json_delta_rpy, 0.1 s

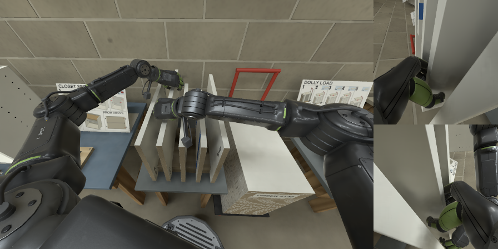R 438 242 282, 66 22 -72, -31 95 0, 34, tips 15 22 124, 21 71 125, 4 71 125, -12 72 122, -27 74 109. L 655 316 281, 66 20 -73, -30 95 -1, 34, tips 15 -22 124, 21 -71 125, 4 -71 125, -12 -72 122, -27 -74 109. Base. Head 21 46. Camera 99 31 633, 65 24 -72, 35 -94 0

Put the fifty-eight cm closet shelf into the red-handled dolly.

{"right": {"grip": 0.30, "thumb": {"thumb_x": 0.1, "thumb_y": 5.8, "thumb_z": -0.7}, "index": {"index_x": 0.0, "index_y": -4.2, "index_z": 0.0}, "middle": {"middle_x": 0.0, "middle_y": -5.2, "middle_z": -0.1}, "ring": {"ring_x": 0.0, "ring_y": -5.9, "ring_z": 0.0}, "little": {"little_x": -0.1, "little_y": -4.5, "little_z": 0.0}}, "left": {"grip": 0.31, "thumb": {"thumb_x": -0.1, "thumb_y": -4.8, "thumb_z": -0.7}, "index": {"index_x": 0.0, "index_y": 4.2, "index_z": 0.0}, "middle": {"middle_x": 0.0, "middle_y": 5.2, "middle_z": -0.1}, "ring": {"ring_x": 0.0, "ring_y": 4.9, "ring_z": 0.0}, "little": {"little_x": -0.1, "little_y": 4.5, "little_z": 0.0}}}
